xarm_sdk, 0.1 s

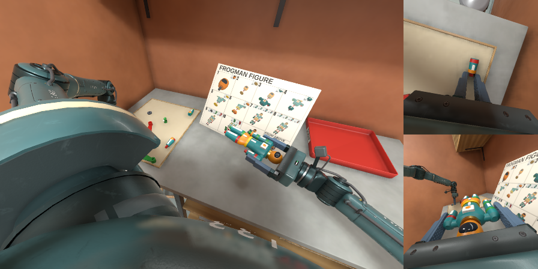R 438 174 155, -10 99 6, 99 10 0, 102. L 153 739 21, -20 -10 -98, -45 89 0, 16. Base. Head 47 44. Camera 86 60 526, 49 53 -69, 73 -68 0
right.set_servo_cartesian([438.0, 174.3, 155.4, -3.1, -86.6, -81.0])
right.set_gripper_position(785)
left.set_servo_cartesian([153.0, 739.3, 20.6, -179.7, -12.8, -153.2])
left.set_gripper_position(123)
base.move(0.0, 0.0, 0.0)
head.move(47.0, 43.9)

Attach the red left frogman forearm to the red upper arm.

right.set_servo_cartesian([437.8, 174.4, 156.0, -2.8, -86.4, -81.4])
right.set_gripper_position(708)
left.set_servo_cartesian([152.9, 739.3, 20.6, -179.7, -12.7, -153.2])
left.set_gripper_position(0)
base.move(-0.1, 0.0, 0.0)
